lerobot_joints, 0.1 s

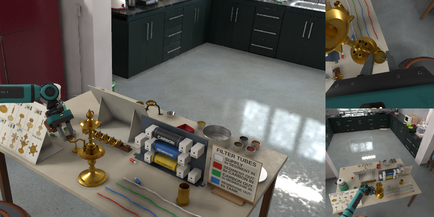R joints 13 -20 118 -37 69 -105, 466 -220 248, 13 -60 -79, -98 -21 0, 35. Base. Camera -71 -1615 1173, 54 70 -46, 81 -59 5
{"j1.pos": 12.9, "j2.pos": -20.4, "j3.pos": 118.0, "j4.pos": -36.9, "j5.pos": 68.6, "j6.pos": -105.1, "grip.pos": 32, "forward.pos": 0.0, "left.pos": 0.0, "turn_left.pos": 0.0}

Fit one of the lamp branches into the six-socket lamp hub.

{"j1.pos": 12.8, "j2.pos": -20.5, "j3.pos": 118.3, "j4.pos": -37.0, "j5.pos": 68.5, "j6.pos": -104.9, "grip.pos": 0, "forward.pos": 0.0, "left.pos": 0.1, "turn_left.pos": 0.0}
